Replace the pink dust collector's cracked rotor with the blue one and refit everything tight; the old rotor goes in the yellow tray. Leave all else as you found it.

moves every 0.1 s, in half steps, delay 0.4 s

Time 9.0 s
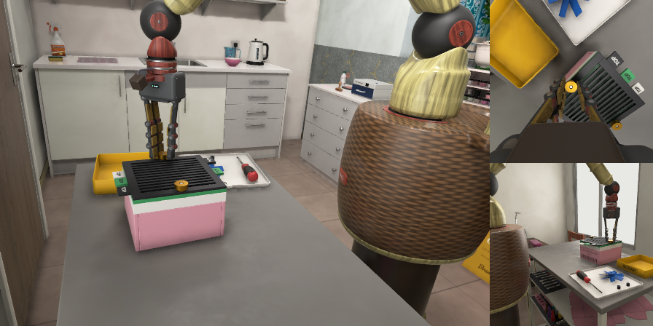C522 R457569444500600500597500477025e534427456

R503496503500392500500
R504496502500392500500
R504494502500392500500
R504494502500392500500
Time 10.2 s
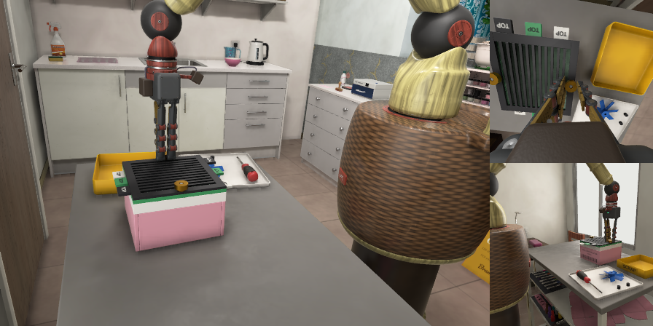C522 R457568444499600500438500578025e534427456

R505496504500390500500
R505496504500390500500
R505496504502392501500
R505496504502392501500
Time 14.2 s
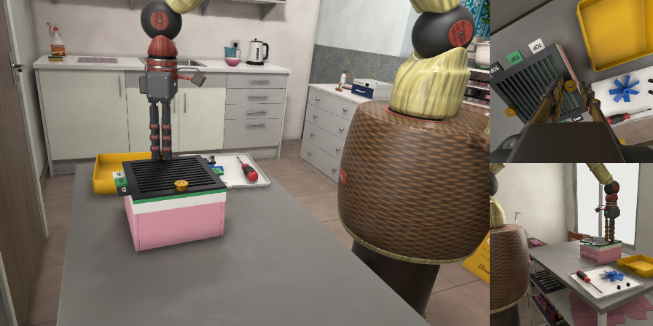C522 R458568444500600500509500600034e535427456

R501496503500612500500
R501498503500612500500
R502498501499612502500
R504496502499612502500
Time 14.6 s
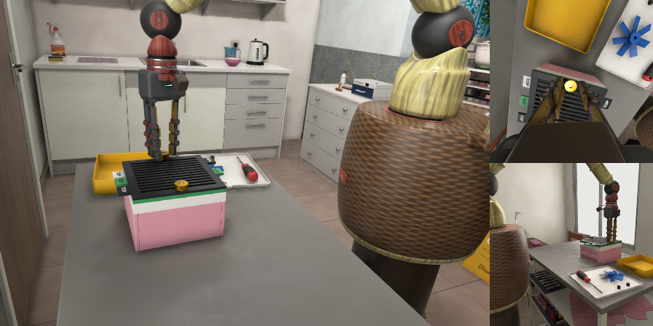C522 R458568444500600501580499560034e535427456

R504494502500612500500
R503496503500612500489
R501498503500612500500
R502498501500604500500
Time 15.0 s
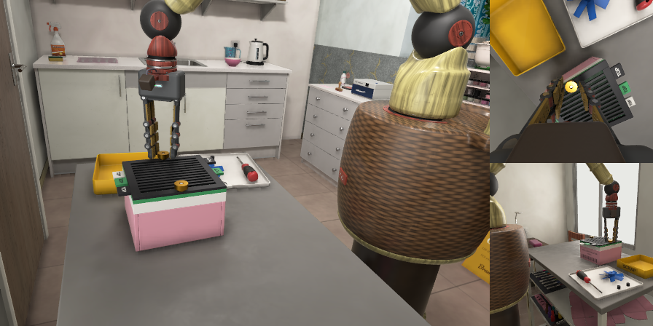C522 R457568444500600500598500480034e535427456

R502496501500566500500
R504496502500516500500
R503496503500456500500
R503496503500410500500
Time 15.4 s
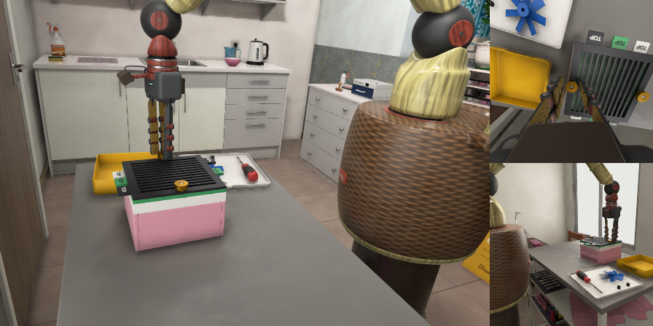C522 R457568444500600500550500414034e535427456

R503496503499390502500
R503496503500388500500
R504496502500388500500
R504496502500388500500
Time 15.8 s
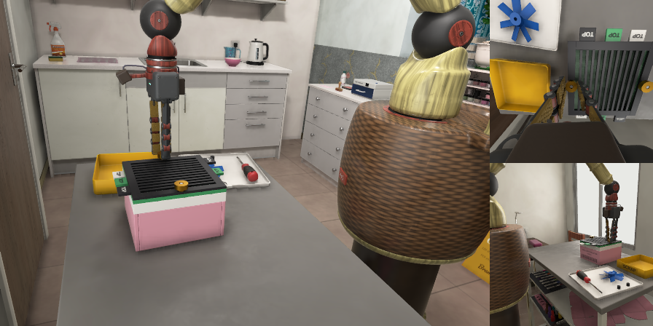C522 R457568444500600501554500416025e535427456

R504496502500388500500
R504496502500388500500
R506496502500388500500
R506496502500386500500
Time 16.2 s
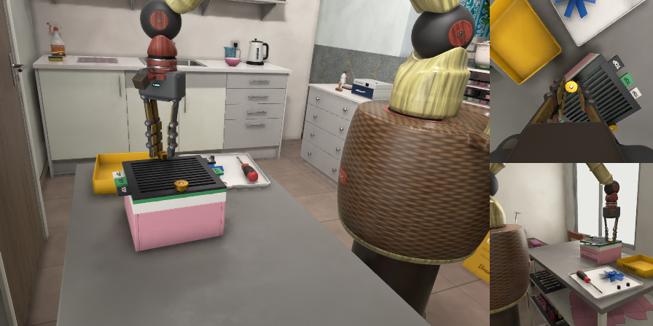C522 R457568444500600500599500485025e535427456

R506496502500386500500
R506496502500388500500
R506496502500388500500
R506496502500388500500
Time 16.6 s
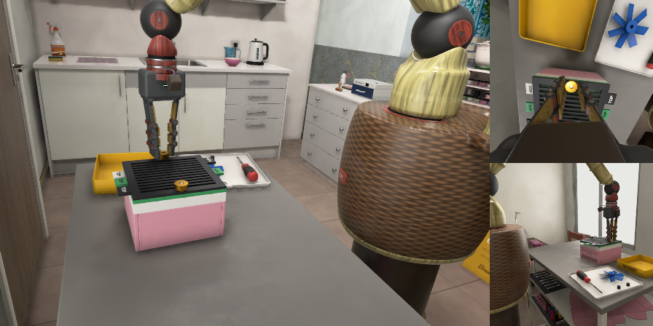C522 R457568444500600500577500563025e535427456

R506496502500388500500
R507496505501388498500
R507496505501388498500
R505496504500388500500
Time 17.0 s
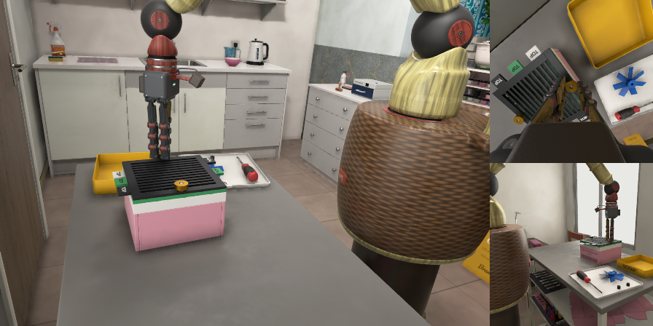C522 R457568444499600500503500600025e535427456

R505496504500386500500
R505496504502386501500
R505496504502388501500
R505496504502388501500
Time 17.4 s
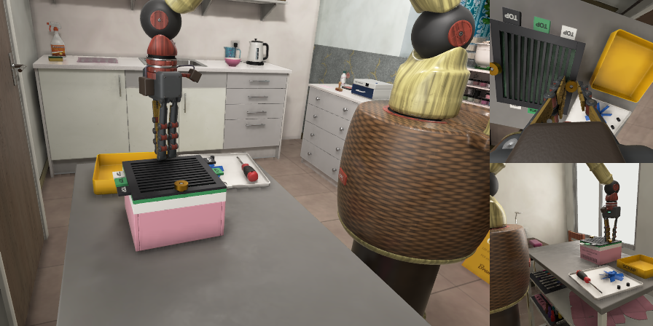C522 R457568444500600499428500569025e535427456

R505496504502388501500
R505496504500388500500
R502496505500388500500
R502496505502388501509
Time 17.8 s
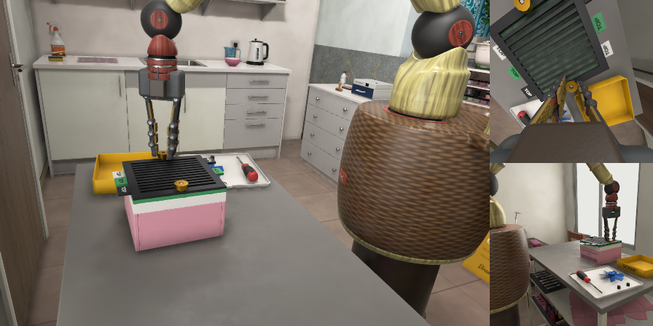C522 R457568444500600499400500492025e535427456

R503496503502386501500
R503496503500394500500
R503496503500434500500
Re486498497
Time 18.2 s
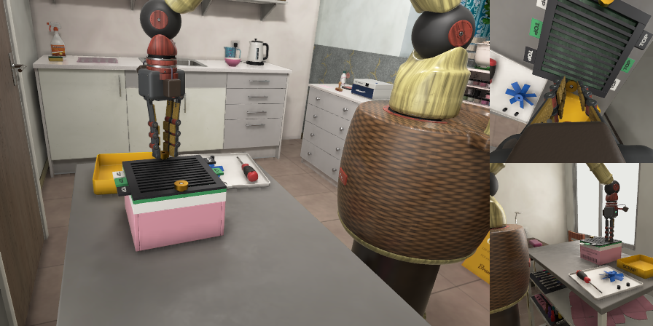C522 R457568444500600499440500420025e535427456

hold
hold
R504498502500500500500
R503496503
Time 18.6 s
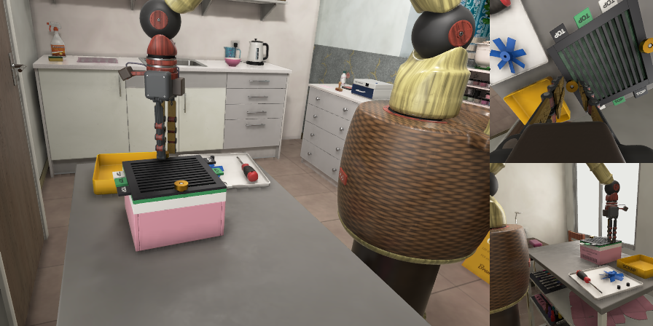C522 R458568444501600500497500400034e535427456

hold
hold
hold
R502496501500546500500
R502496501500594500500
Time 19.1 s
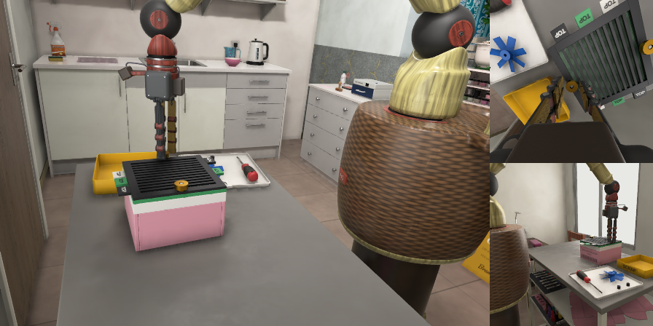C522 R458568444500600500497500400034e534427456

R502498501500612500500
R503498503500612500500
R503496503500612500500
R503496503500612500500
R502496501500612500500
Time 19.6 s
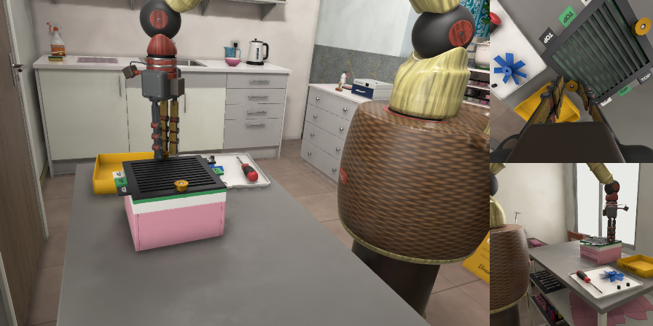C522 R457567444500600500464500407034e534427456

R502498501500612500500
R502496501500612500500
R503496503500612500500
R503496503500612500500
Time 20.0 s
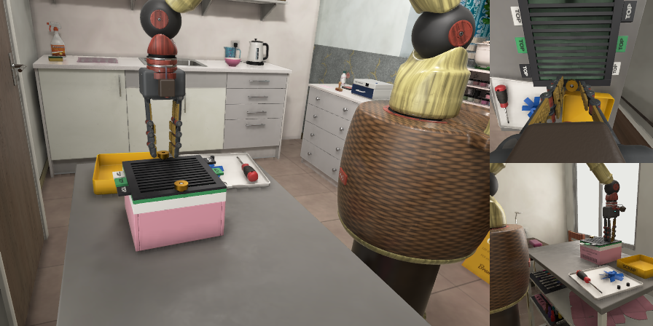C522 R457568444500600500406500465034e535427456

R503498503500612500500
R502496501500612500500
R502496501498612499500
R502496501498612499500
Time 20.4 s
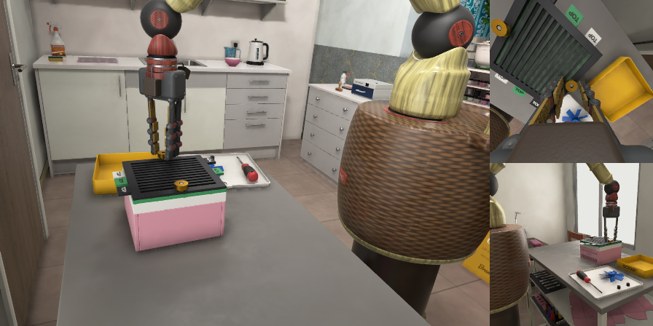C522 R457568444500600500412500547034e535427456

R503496503500612500500
R503496503500612500500
R504496502500612500500
R502496501500612500500
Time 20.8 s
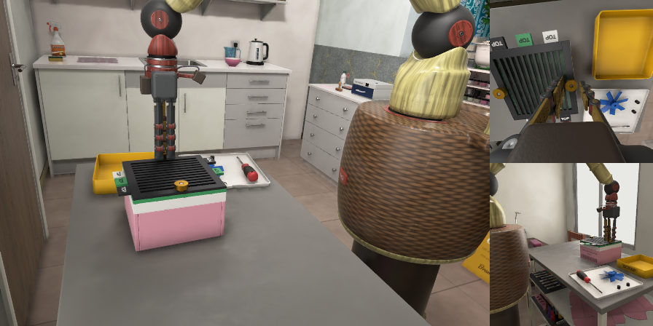C522 R457568444500600500477500597034e535427456

R502496501500612500500
R503498503500612500500
R503498503500612500500
R501496503498612499500
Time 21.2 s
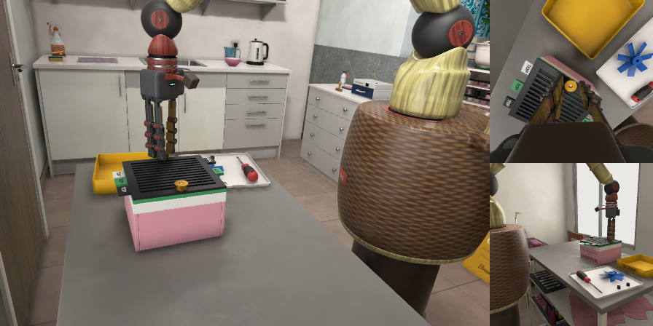C522 R458568444500600500557500582034e535427456

R502496501498612499500
R504496502500612500500
R504496502500612500489
R502496501500612500500
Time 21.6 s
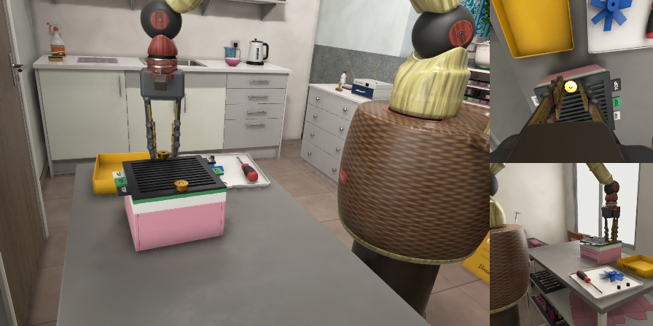C522 R458568444500600501599500512034e535427456

R501496503500606500500
R501496503500566500500
R503496503500516500500
R503496503500456500500
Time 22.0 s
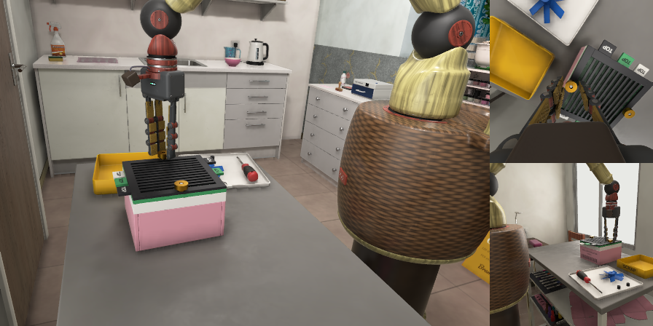C522 R458568444500600500575500434034e535427456

R503496503500410500500
R503496503499390502500
R503496503499388502500
R501496503502388501500
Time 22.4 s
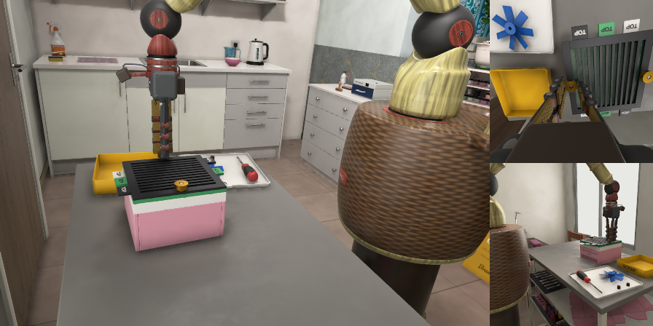C522 R458568444500600500535500406025e535427456

R501496503502386501500
R502496501499386502500
R504496502499388502500
R504496502500388500500
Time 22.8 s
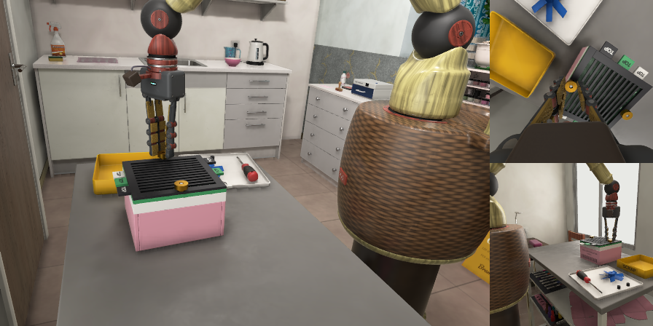C522 R458568444500600500589500454025e535427456

R504496502500388500500
R504496502500388500500
R504496502500388500500
R506496502500388500500
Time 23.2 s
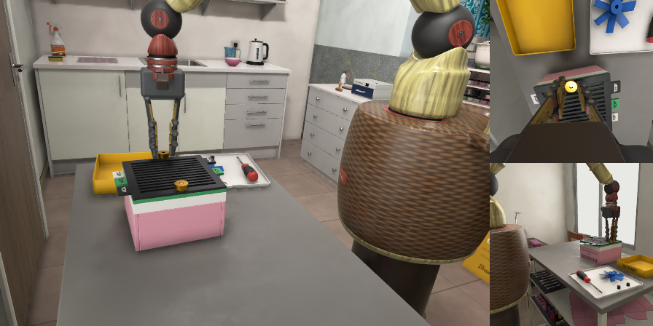C522 R457568444500600500593500537025e535427456

R506496502500388500500
R506496502500388500500
R506496502500388500500
R506496502501388498500
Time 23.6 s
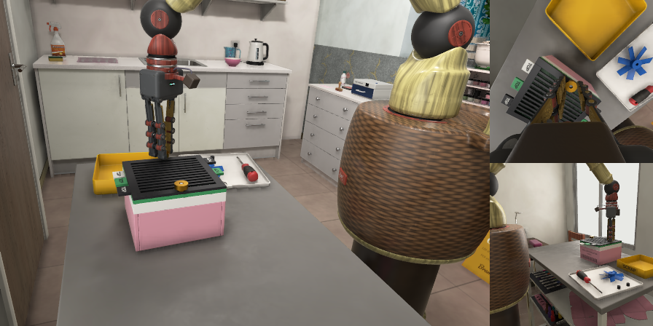C522 R457567444500600500534500594025e535427456

R506496502501388498500
R506496502500386500500
R507496505500386500500
R505496504500388500500
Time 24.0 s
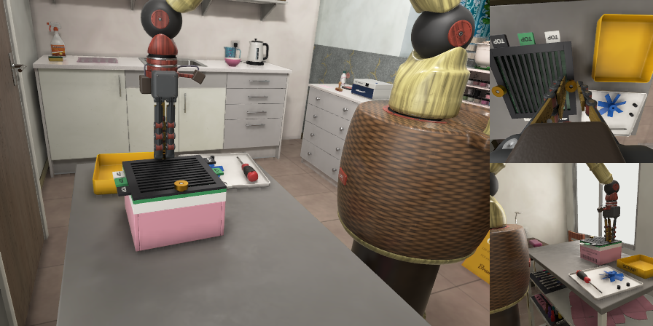C522 R457567444499600500453500588025e535426456

R505496504502388501500
R505496504502388501500
R505496504500388500500
R505496504500388500500
